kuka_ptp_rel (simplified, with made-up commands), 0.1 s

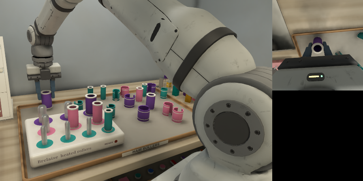R joints -3 56 68 0 55 15, 742 39 59, 1 0 -100, -20 -98 0, 36. Torso joints 512. Camera -19 276 376, 69 -63 -35, -66 -75 7

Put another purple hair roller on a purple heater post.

PTP_REL {A1 -0.35, A2 -2.30, A3 2.02, A4 -0.02, A5 0.30, A6 0.36}
GRIP(30.4)
